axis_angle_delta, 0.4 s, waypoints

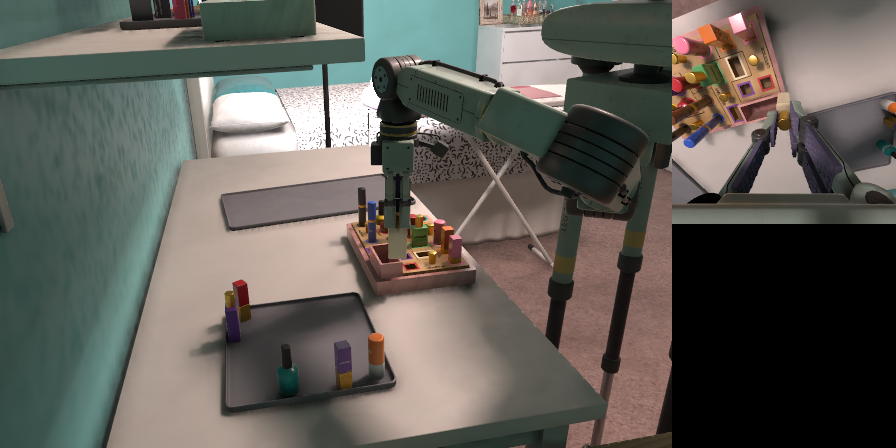R 527 -189 960, 1 0 -100, 59 80 1, 14. Base. Camera 1073 562 1344, -45 -80 -39, -86 50 -4

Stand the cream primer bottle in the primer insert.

position: -8.4 -3.3 -0.8; rotation: -0.02 0.04 1.00 14.1; gripper: 0.8
base: 0.0 0.0 0.0
